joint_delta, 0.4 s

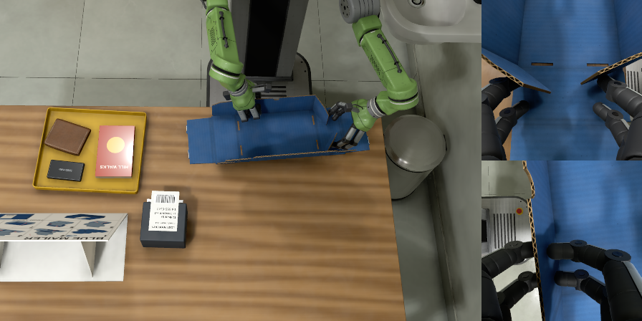R joints -6 -33 67 67 62 -121 51, 418 -70 850, 0 36 -93, 100 0 0, 0, tips 19 -22 130, 18 -6 124, -18 -1 128, -18 -17 129. L joints 18 -14 56 53 82 -127 37, 480 172 850, 6 -60 -80, -100 -8 -1, 82, tips 19 48 147, 18 -50 147, -18 -48 147, -18 48 146. Torso joints 738. Base. Camera 1250 -185 2399, -40 4 -92, 1 100 4

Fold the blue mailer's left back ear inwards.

R498502499499498501502499t500504499i500491493m500485487r500520488 L362455523552403575575497t500501500i500503500m500501500r500500500 B500500500
